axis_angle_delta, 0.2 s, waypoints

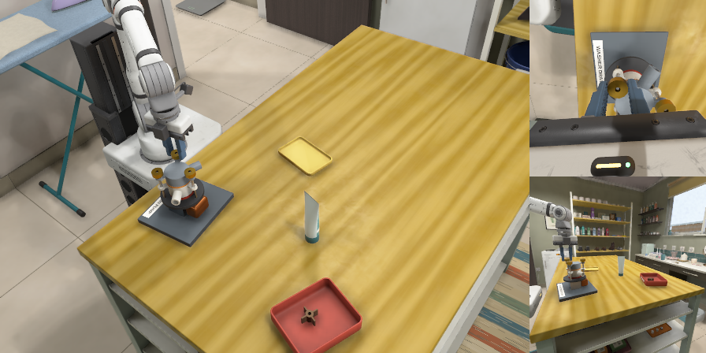R 385 -171 170, 0 0 -100, 98 22 0, 28. Camera 1236 -738 1025, -49 52 -70, 77 63 -7

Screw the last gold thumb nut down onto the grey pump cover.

position: 0.0 -0.1 0.1; rotation: 0.00 -0.02 -1.00 32.4; gripper: 0.0
